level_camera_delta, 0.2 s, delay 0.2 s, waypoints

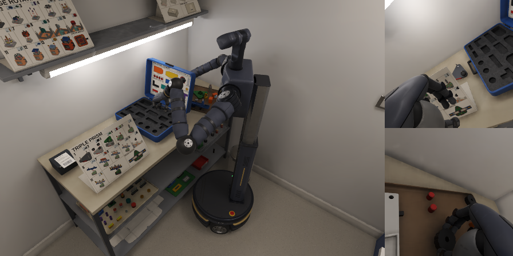R -66 1162 1940, -1 100 1, -44 -1 90, 31, tips 16 23 124, 24 69 125, 6 69 125, -10 40 61, -21 40 55. L -152 807 1138, 0 100 0, 88 0 -48, 21, tips 15 -29 125, 24 -65 125, 7 -65 125, -10 -41 66, -21 -39 60. Base. Camera 1192, 1 64 77, 100 -2 0

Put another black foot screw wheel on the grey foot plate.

R496409491510455507485t501516496i499491498m500492497r500500497l500501497 L500500500500500500501t500500500i500500499m500500500l499500499 B500500500
